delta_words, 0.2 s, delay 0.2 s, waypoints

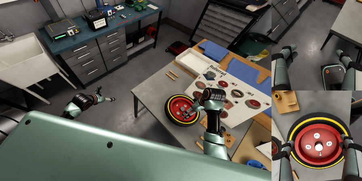R 381 666 232, 0 100 0, -84 0 -54, 126, tips 0 -72 146, 12 72 147, -12 71 147. L -211 646 342, 25 79 56, 92 0 -40, 107, tips 0 63 145, 12 -61 147, -12 -62 147. Base. Camera 797, 0 86 51, 100 0 0

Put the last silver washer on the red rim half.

R right 40 near 30 cw 10 close 32t500515500i500481499m500481499 L right 0 tipaway 0 close 1t500500500i500500500m500499499 B500500500
